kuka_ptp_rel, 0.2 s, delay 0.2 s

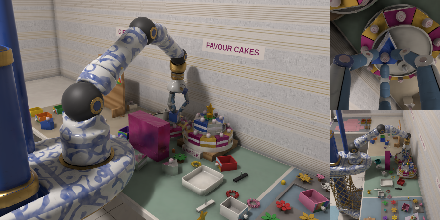R joints -14 54 3 66 -2 60 -108, 630 164 904, 0 1 -100, -57 82 1, 25, tips 0 -21 146, 17 10 146, -17 10 146. Torso joints 557. Base. Camera -321 -692 1391, 67 65 -36, 70 -71 2

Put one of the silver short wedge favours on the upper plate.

PTP_REL {A1 -0.52, A2 -7.85, A3 0.42, A4 10.99, A5 -0.03, A6 -3.15, A7 1.27}
GRIP(31.1)
